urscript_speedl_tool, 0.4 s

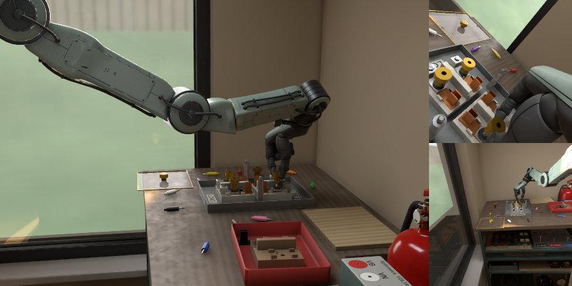R 181 413 1433, -1 100 2, -41 -2 91, 10, tips 20 36 148, 22 75 150, 8 54 76, -14 52 67. Base. Camera 500, 0 22 97, 100 0 0

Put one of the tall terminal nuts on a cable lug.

speedl(in_tool([-0.001, 0.000, 0.010, 0.00, 0.00, 0.00]), a=5)
rq_move(255)
set_thumb([0.000, 0.000, 0.000])
set_index([0.000, 0.000, 0.000])
set_middle([0.000, 0.000, 0.000])
set_ring([0.000, 0.000, 0.000])
set_base([0.000, 0.000, 0.000])
